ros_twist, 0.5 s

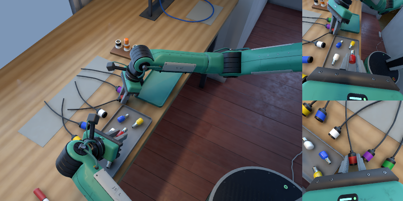R 757 -109 824, 33 22 -92, 56 -83 1, 25. L 681 78 885, -20 -77 -60, -98 21 6, 21. Camera 457 411 1578, 20 -57 -80, -95 -33 0

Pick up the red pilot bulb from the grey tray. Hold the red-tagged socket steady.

right_twist: {linear: {x: -0.128, y: -0.036, z: 0.031}, angular: {x: -0.08, y: 0.14, z: -0.19}}
right_gripper: {position: 0.013}
left_twist: {linear: {x: 0.006, y: -0.001, z: 0.092}, angular: {x: 0.06, y: 0.19, z: 0.44}}
left_gripper: {position: 0.017}
